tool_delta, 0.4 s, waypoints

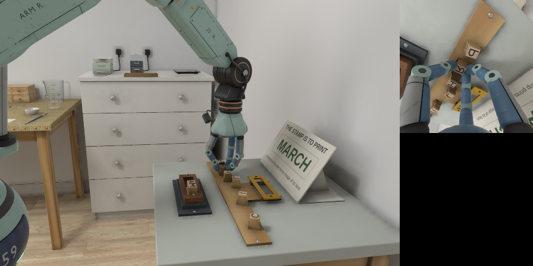R 82 317 773, 0 100 0, 98 0 20, 12, tips 0 -29 146, 6 3 147, -6 3 147. Base. Camera 351, 1 28 96, 100 -2 0

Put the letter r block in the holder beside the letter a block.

R490490460500500501499t500516495i482490487m518490487
